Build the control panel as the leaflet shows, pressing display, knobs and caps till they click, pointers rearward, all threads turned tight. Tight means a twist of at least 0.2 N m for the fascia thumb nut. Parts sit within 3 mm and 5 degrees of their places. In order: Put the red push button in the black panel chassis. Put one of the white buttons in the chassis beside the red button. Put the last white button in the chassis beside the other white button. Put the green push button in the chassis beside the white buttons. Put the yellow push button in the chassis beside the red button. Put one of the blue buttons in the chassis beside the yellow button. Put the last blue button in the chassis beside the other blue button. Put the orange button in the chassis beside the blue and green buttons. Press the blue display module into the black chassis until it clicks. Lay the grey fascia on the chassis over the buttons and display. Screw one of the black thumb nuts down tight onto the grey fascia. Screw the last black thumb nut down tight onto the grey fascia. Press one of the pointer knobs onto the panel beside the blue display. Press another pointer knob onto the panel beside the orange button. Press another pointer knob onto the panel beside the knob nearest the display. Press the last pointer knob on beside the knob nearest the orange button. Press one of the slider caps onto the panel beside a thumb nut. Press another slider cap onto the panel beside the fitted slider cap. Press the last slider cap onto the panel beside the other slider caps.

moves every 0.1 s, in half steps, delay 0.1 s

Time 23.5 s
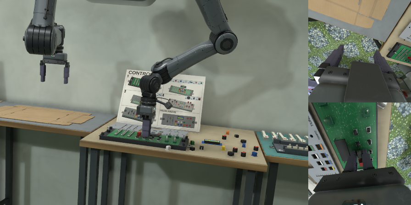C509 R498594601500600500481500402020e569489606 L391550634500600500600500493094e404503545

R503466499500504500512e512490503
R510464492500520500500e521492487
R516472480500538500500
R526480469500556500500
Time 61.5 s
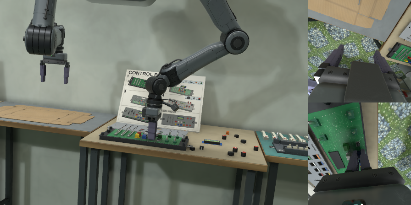C509 R504594592500600500481500402015e577489593 L391550634500600500600500493094e404503545

hold
hold
hold
R500482500
R505464503500498500508
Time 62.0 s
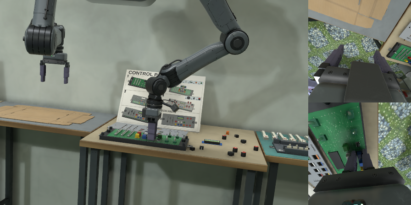C509 R504595592499600500481500402020e577489593 L391550634500600500600500493094e404503545

R525464517500490500500
R546472536500480500500
R570480554500470500500
R588486566500464500500
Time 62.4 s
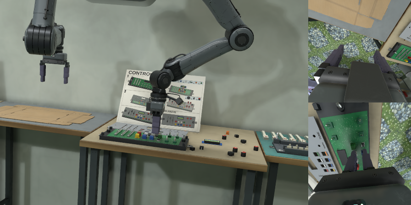C509 R508588594499600500486500401020e582483593 L391550634500600500600500493094e404503545

R597490570500460500500e543436519
R601492573500458500500
R598494576500458500500
R600498574500458500500
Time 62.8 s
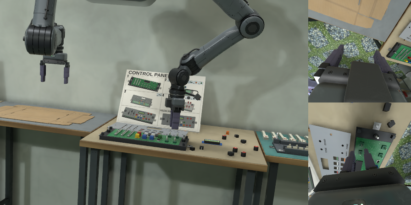C509 R530585611499600500519500402028e592470597 L391550634500600500600500493094e404503545

R600500574500458500500
R600502574500458500500
R600504574501458498500
R601504575501456498500
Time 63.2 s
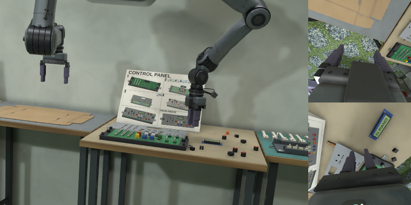C509 R552585628499600500549500413028e597461598 L391550634500600500600500493094e404503545

R601506575500456500500
R600508574500458500500e489492534
R598512573500458500500
R597514575501458498500
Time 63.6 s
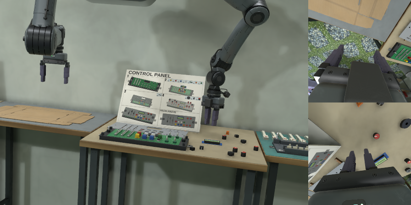C509 R575586645499600500575500434028e596458603 L391550634500600500600500493094e404503545

R586518565501462498500
R574524555500470500500
R551526539501478498500
R530526523501486498500
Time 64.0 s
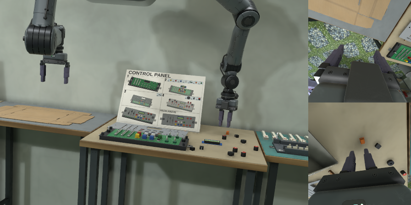C509 R594590659499600500591501458028e588462613 L391550634500600500600500493094e404503545

R515516510
R505506503
hold
R501500498
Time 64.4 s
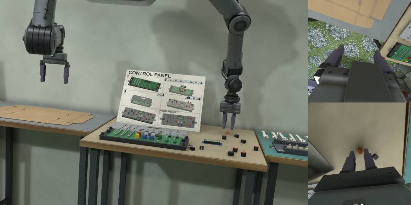C509 R598594663499600500593501463028e583466617 L391550634500600500600500493094e404503545

R501502498
R501514498
R501528498500498500500
R498528499
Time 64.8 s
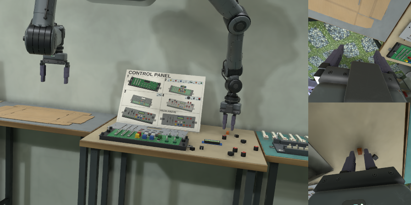C509 R598595662500600500593500463028e582468617 L391550634500600500600500493094e404503545

R499518502
R502510501
hold
R498500499
